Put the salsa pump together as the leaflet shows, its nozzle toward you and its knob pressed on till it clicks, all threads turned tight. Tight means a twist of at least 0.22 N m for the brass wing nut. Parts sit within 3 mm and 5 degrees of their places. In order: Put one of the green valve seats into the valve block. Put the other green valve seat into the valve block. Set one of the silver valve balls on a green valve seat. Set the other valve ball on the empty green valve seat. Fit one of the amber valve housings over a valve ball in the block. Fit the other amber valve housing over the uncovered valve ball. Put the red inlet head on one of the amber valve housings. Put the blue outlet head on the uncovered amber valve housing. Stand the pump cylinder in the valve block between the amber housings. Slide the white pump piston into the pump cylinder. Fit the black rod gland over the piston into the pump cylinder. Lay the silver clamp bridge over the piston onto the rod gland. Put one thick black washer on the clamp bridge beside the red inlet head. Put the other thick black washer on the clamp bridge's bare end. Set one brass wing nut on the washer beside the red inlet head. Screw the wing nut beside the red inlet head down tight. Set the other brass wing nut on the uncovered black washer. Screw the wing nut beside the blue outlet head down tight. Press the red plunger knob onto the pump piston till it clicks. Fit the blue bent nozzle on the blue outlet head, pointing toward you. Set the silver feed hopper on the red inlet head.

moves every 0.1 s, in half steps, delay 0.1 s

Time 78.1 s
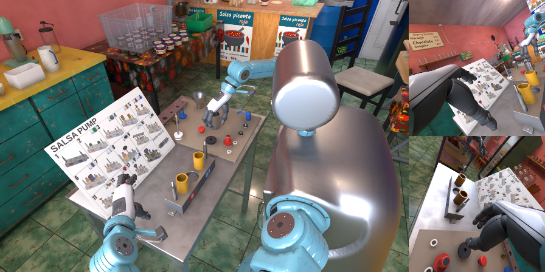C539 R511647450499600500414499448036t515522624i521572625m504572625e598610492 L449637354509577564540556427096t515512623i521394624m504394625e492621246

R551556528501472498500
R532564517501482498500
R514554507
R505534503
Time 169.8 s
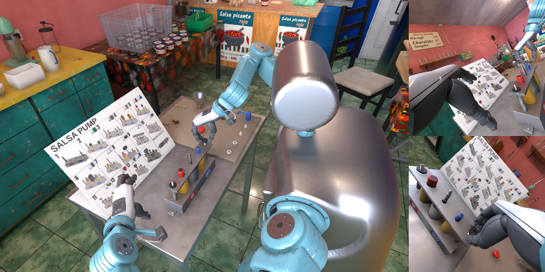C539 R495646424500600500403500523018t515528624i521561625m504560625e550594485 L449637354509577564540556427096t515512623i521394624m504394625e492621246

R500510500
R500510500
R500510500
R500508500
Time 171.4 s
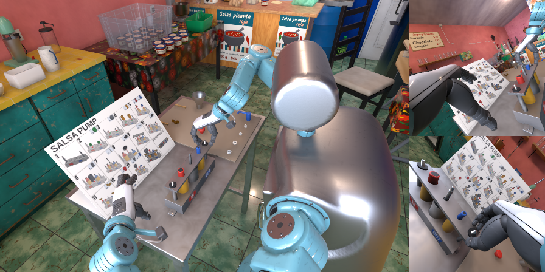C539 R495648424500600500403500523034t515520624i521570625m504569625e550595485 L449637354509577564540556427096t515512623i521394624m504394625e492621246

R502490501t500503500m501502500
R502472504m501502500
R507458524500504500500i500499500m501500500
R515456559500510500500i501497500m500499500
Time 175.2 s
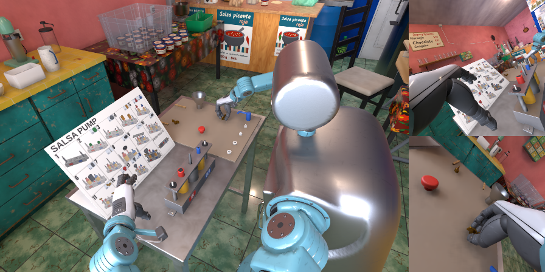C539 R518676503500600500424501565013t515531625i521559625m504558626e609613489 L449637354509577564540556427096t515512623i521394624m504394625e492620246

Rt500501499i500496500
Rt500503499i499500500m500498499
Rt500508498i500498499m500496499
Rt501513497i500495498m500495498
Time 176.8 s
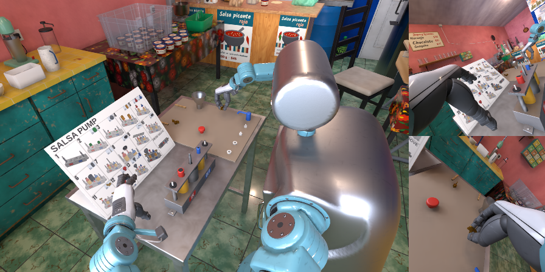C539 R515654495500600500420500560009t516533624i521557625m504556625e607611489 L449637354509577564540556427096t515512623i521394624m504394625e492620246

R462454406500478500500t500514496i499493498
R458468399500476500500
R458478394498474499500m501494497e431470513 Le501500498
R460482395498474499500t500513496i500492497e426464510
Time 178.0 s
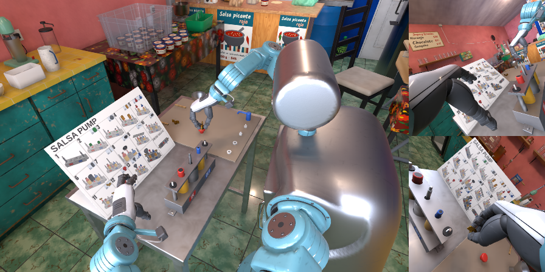C539 R490637430500600500401500511008t516534624i521556625m504557626e554591486 L449638354509577563540556427096t515512623i521394624m504394625e492620246

R460480395499474502500e412474447
R460482395499476502500e417478444
R458484394497476501500e422480437
R457486396498474499500
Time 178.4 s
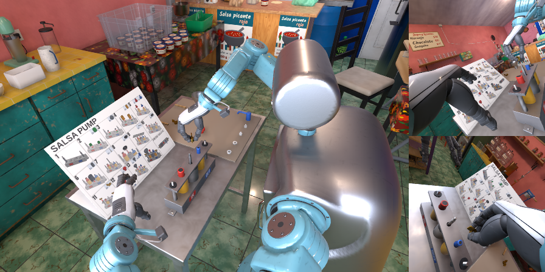C539 R482633408500600500400500492008t516534624i521556625m504557626e536586474 L449637354509577563540556427096t515512623i521394624m504394625e492620246

R459488397499474502500
R460498395499474502500
R462512399499476502500e440504425
R469534421499482502500
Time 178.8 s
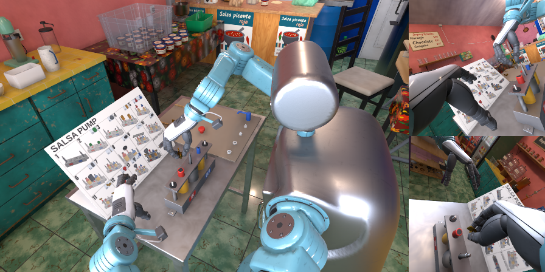C539 R473632385501600500404501474008t516534624i521556625m504557626e522585458 L449637354509577563540556427096t515512623i521394624m504394625e492621246

R478550447499488502500
R488548475499492502500
R496534492
R500516500
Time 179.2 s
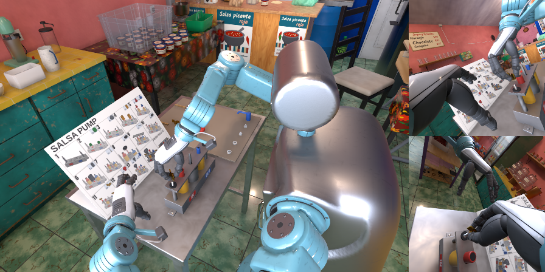C539 R469640375500600500406500466008t516534624i521556625m504557626e517589453 L449638354509577564540556427096t515512623i521394624m504394625e492620246

hold
hold
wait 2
R502502501
R501504503497500501500
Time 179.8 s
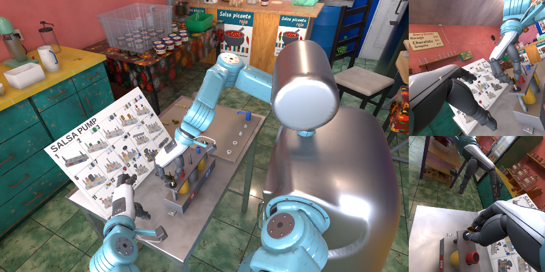C539 R469642375500600500406500466008t516534624i521556625m504557626e517591453 L449637354509577564540556427096t515512623i521394624m504394625e492620246

R499504502496500499500
R499504502
R500504500
R500508500
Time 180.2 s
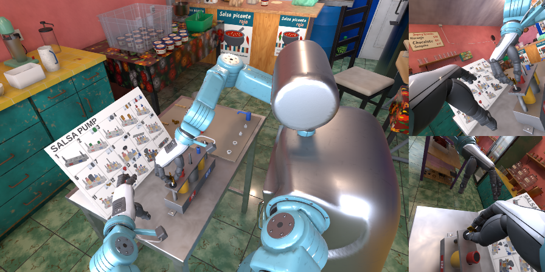C539 R469643376500600498406499466008t516534624i521556625m504557626e517592454 L449637354509577564540556427096t515512623i521394624m504394625e492620246

R500512500
R500512500
R500512500t498509497i499496498
R500512500
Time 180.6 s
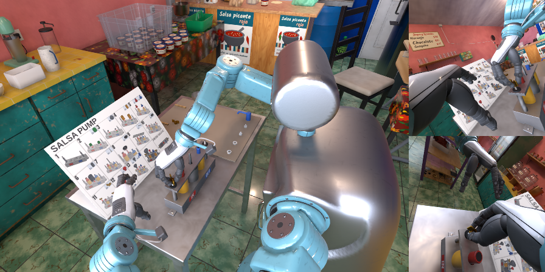C539 R469645375500600498406499466008t516534624i521556625m504557626e517593454 L449637354509577564540556427096t515512623i521394624m504394625e492620246

R500510500
Rt499510497i500494498
R500500500t499513496i500493498
hold
hold
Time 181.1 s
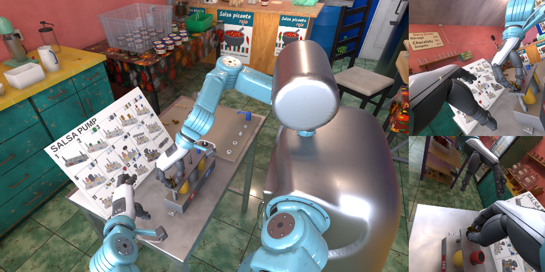C539 R469646375500600498406499466008t515533624i522556625m504556625e517594454 L449637354509577564540556427096t515512623i521394624m504394625e492620246

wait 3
R501500503t499508498i499496499m500496499
Rt500502500i500499500m500499500
Rt500499500i500501500m500501500
Rt500498500
Rt500498499i500502499m500502499
R500500500t500497500m500503500
Rt500494500i500507500m500510500
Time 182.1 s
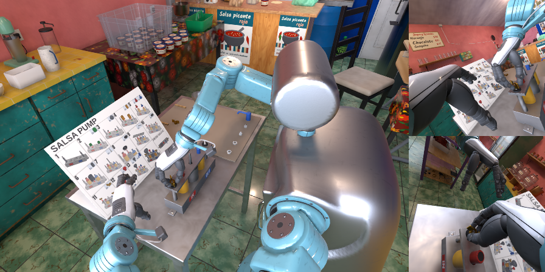C539 R469646376500600498406499466013t516531624i522559625m504559625e517594454 L449637354509577564540556427096t515512623i521394624m504394625e492620246

Rt500489500i500515500m500514500
Rm500512500
Ri499508500
Rt500498500
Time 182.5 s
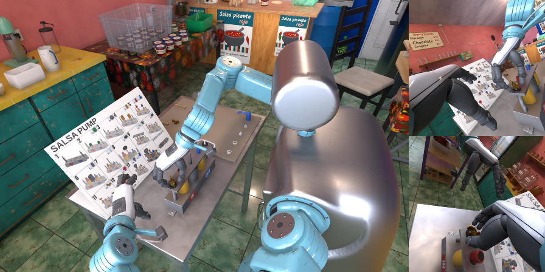C539 R469646376500600498406499466036t515521624i522573625m504572625e517594454 L449637354509577564540556427096t515512623i521394624m504394625e492620246

hold
R498498499
R495496497503500499500
R489494495504500501500
R488496497503500499500
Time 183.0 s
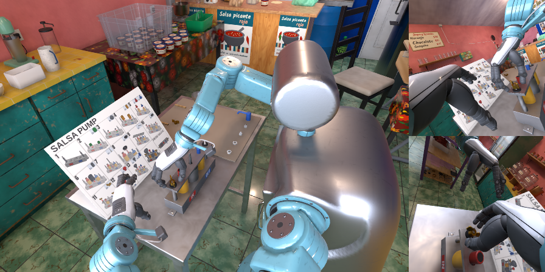C539 R468646375500600499406500466039t515520624i521574625m504573626e516593453 L449637354509577564540556427096t515512623i521394624m504394625e492620246

R489498498
R499500487
R500500476
R485500468
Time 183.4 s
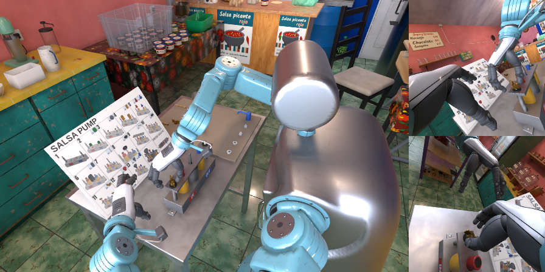C539 R467645373500600500406500466039t515520624i521574625m504573626e515593450 L449637355509577564540556427096t515512623i521394624m504394625e492620246

R469500471
R457502492t500501500
R455502516
R470500537t500505500
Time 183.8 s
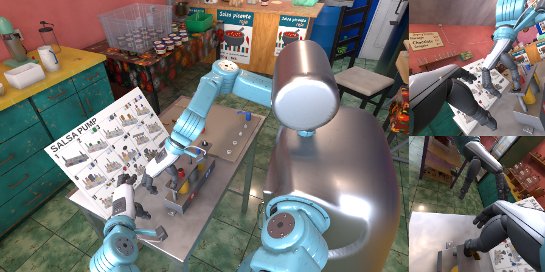C539 R460645369501600500406501466042t516516625i521574625m504573626e513595446 L449637354509577564540556427096t515512623i521394624m504394625e492620246

R491500549t497506500
R515502549t496505499e523494545
R536504536t495501499
R547502513t495498500
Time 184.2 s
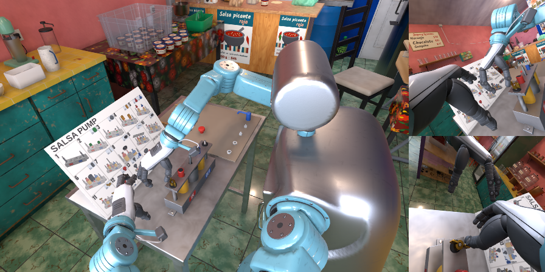C539 R460645378500600500406500466033t517526624i521574625m504573626e516594453 L449637354509577564540556427096t515512623i521394624m504394625e492620246

R547500488t497495500
R534500465t499494501
R513500453
R488500453t502496501
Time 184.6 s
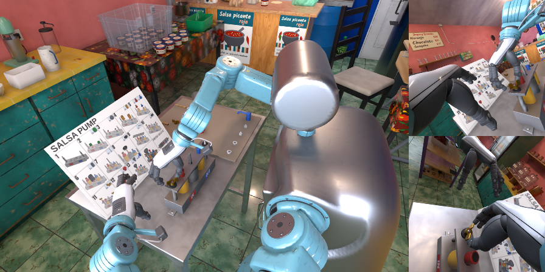C539 R468645375500600500406500466037t511522624i521574625m504573626e515593451 L449637355509577564540556427096t515512623i521394624m504394625e491620246

R472502464t504497500
R458502483t505500500
R452500506t506503500
R462500530t504506500e503502509
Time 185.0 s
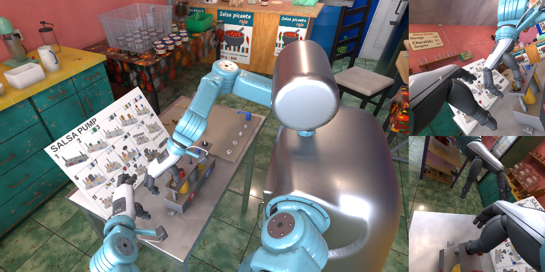C539 R462646369501600500406501466045t515514625i521574625m504573626e512595445 L449637354509577564540556427096t515512623i521394624m504394625e492620246

R478500546t501507499e512498528
R503502553t496506499
R524502546t494504499
R542504527t492500500
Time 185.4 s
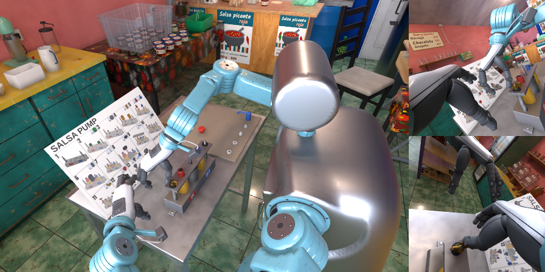C539 R458645375500600500406500466036t522523624i521574625m504573626e514594450 L449637354509577564540556427096t515512623i521394624m504394625e492620246

R548502501t494497501
R540500474t496495501
R524500458t499495501
R501500452t501495501
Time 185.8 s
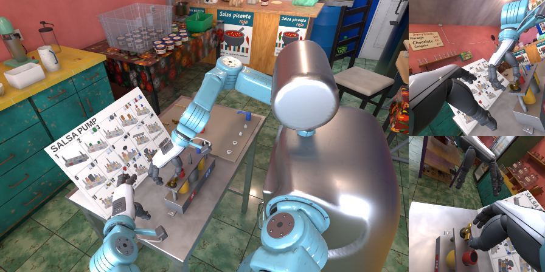C539 R467646376500600500406500466035t511523624i521574625m504573626e516594452 L449637355509577564540556427096t515512623i521394624m504394625e491621246

R479500459t503496501
R461502476t505498500e485500465
R452502496t506502500
R456500521t505505500
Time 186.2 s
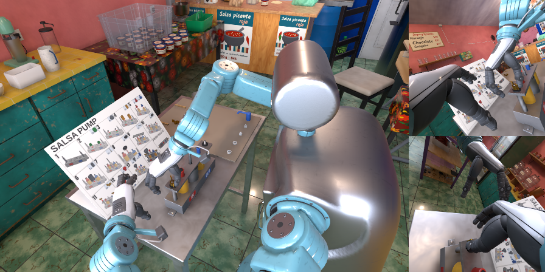C539 R463646369501600500406501466045t513514625i521574625m504573626e513594445 L449637354509577564540556427096t515512623i521394624m504394625e492620246

R470500537t502508499
R489500551t498508499
R514502551t495506499
R536502536t493502500
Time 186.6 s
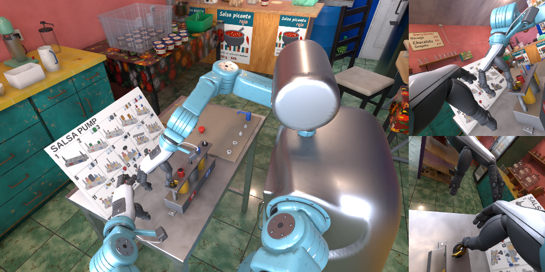C539 R458646374500600500406500466037t521521624i521574625m504573626e514595449 L449637354509577564540556427096t515512623i521394624m504394625e492620246

R547504513t493498500
R545502487t495495501e505488503
R533502467t498494501
R510500454t500494501
